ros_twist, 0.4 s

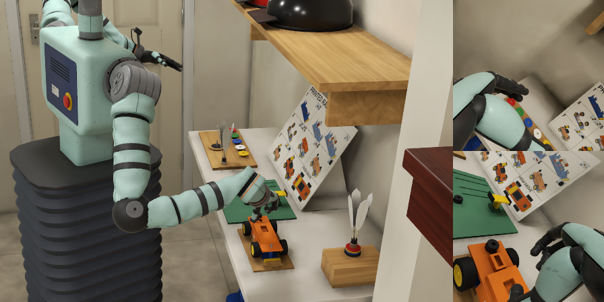R 304 -410 892, 11 20 -97, 98 15 14, 28, tips 13 11 92, 13 67 93, 6 36 63. L 427 297 1106, 35 -90 -26, -84 -42 34, 81, tips 13 10 103, 18 -89 104, 3 -89 105. Base. Camera -620 -1516 1747, 53 74 -42, 82 -57 3

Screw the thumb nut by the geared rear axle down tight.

right_twist: {linear: {x: 0.011, y: 0.025, z: -0.005}, angular: {x: -0.23, y: -0.25, z: 1.30}}
right_gripper: {position: 0.017}
right_thumb: {thumb_x: 0.000, thumb_y: 0.004, thumb_z: 0.001}
right_index: {index_x: 0.001, index_y: -0.010, index_z: 0.000}
right_middle: {middle_x: 0.000, middle_y: 0.000, middle_z: 0.000}
left_twist: {linear: {x: 0.000, y: 0.000, z: 0.000}, angular: {x: 0.00, y: 0.00, z: 0.00}}
left_gripper: {position: 0.081}
left_thumb: {thumb_x: 0.000, thumb_y: 0.000, thumb_z: 0.000}
left_index: {index_x: 0.000, index_y: 0.000, index_z: 0.000}
left_middle: {middle_x: 0.000, middle_y: 0.000, middle_z: 0.000}
cmd_vel: {linear: {x: 0.000, y: 0.000}, angular: {z: 0.000}}
